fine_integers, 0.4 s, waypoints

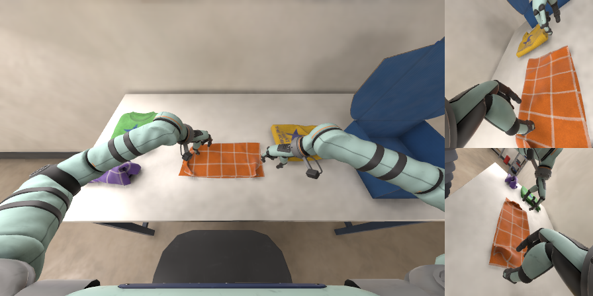R 399 -177 90, 0 0 -100, 47 88 0, 26, tips 12 13 105, 13 65 105, 5 37 62. L 463 72 91, 0 0 -100, -70 71 0, 26, tips 13 -13 104, 13 -66 105, 5 -36 62. Base. Head 0 48. Camera 134 0 565, 58 0 -82, 0 -100 0
39922,-17703,9009,-7657,-30454,-11,2561,1237,1273,10465,1269,6527,10546,543,3661,6227,46348,7187,9139,-11902,29023,33,2561,1281,-1269,10449,1274,-6561,10534,547,-3618,6216,0,0,0,-7,8363

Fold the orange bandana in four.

39309,-15966,9023,-7663,-30464,-43,2544,1253,1264,10465,1267,6506,10544,545,3666,6211,46254,7118,9192,-11898,29011,31,2604,1272,-1261,10439,1254,-6578,10532,549,-3610,6197,520,-1803,16,-3,8363
